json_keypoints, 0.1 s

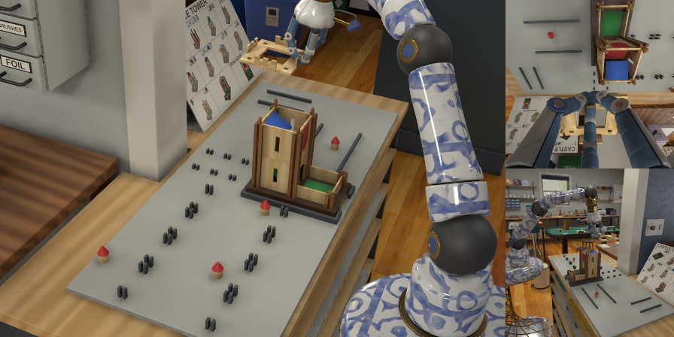R 493 -383 324, 17 0 -99, 52 85 9, 0, tips 0 -6 147, 5 3 147, -10 7 147. Base. Camera 62 980 991, 30 -77 -57, -92 -39 4
{"arm": {"points": [472.6, -382.3, 442.4, 488.0, -391.2, 323.3, 498.4, -374.2, 325.0], "thumb": [0.0, -5.5, 146.9], "index": [5.5, 2.5, 147.4], "middle": [-10.2, 6.5, 147.0]}, "base": [0.0, 0.0, 0.000]}

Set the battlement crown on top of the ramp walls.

{"arm": {"points": [438.4, -342.1, 431.6, 444.5, -365.6, 310.8, 473.3, -318.1, 315.9], "thumb": [0.0, 20.7, 128.5], "index": [-27.4, -16.4, 116.5], "middle": [21.1, -11.8, 120.6]}, "base": [0.1, 0.0, 0.001]}
